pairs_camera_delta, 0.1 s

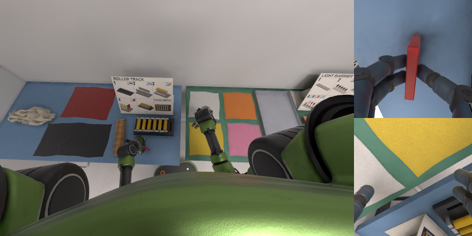R 151 11 912, -11 33 94, -55 77 -33, 99, tips 0 -59 145, 12 58 147, -12 57 146. L -231 200 899, 0 41 91, 31 -87 39, 6, tips 0 11 144, 12 -12 146, -12 -12 147. Base. Head -9 66. Camera 1764, 0 -41 -91

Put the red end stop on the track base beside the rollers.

R: grip=+1 thumb thumb_x=+0 thumb_y=+0 thumb_z=+0 index index_x=+0 index_y=+0 index_z=+0 middle middle_x=+0 middle_y=+0 middle_z=+0 | L: position x=+0 y=-2 z=-3 grip=-6 thumb thumb_x=+0 thumb_y=-23 thumb_z=-13 index index_x=+0 index_y=+18 index_z=-9 middle middle_x=+0 middle_y=+20 middle_z=-9 | base forward=+0 left=+0 turn_left=+0.0
